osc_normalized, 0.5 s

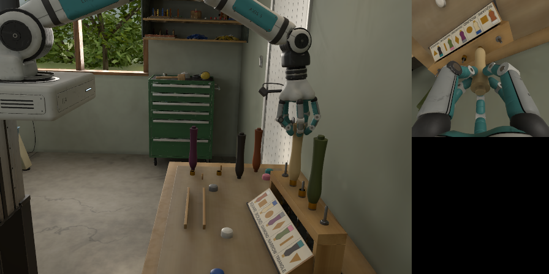R 777 116 1161, 12 -5 -99, 97 22 11, 29, tips 0 -22 145, 20 -7 146, 13 18 146, -13 19 146, -21 -7 146. Base. Camera 494 -889 1418, 1 96 -27, 100 -1 3

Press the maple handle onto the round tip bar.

[0.000, 0.000, 0.000, 0.000, 0.000, 0.000, 0.56, 0.000, -0.025, 0.001, 0.018, -0.009, 0.002, 0.016, 0.015, 0.002, -0.010, 0.009, 0.001, -0.021, -0.011, 0.002, 0.000, 0.000, 0.000]
